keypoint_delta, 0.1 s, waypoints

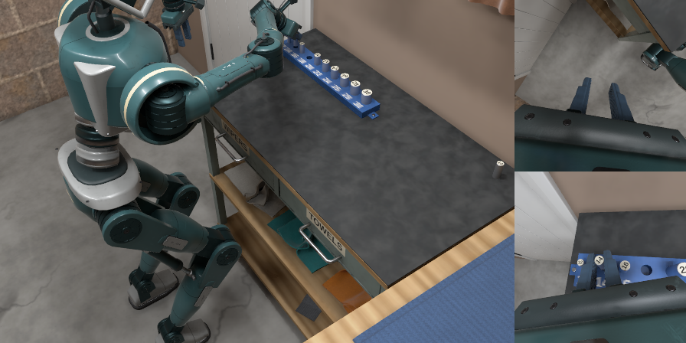R 63 1018 1624, 47 71 53, 74 1 -67, 13. L -295 1019 1635, 8 100 5, -45 8 -89, 30. Base. Camera 1884, -4 71 71, 100 6 0

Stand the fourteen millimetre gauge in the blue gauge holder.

R500501499509500491490500509 L499500499501500502502499501 B499500500
